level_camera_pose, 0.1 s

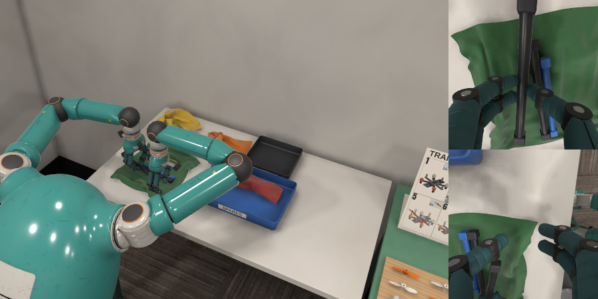R -174 1084 1105, 0 100 -1, -43 -1 -90, 36, tips 0 -27 145, 12 27 147, -12 26 147. L -277 1110 1240, 4 100 9, 67 -9 73, 8, tips 0 12 145, 12 -14 146, -12 -14 146. Base. Camera 1163, 3 64 77, 100 -5 0
R456771526500600499457499410036t500500500i500500500m500500500 L431778560504600509567491573008t500500500i500500500m500500500 B500500500

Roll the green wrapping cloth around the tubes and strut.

L434778558505599510558489580000t500486493i500511495m500512495
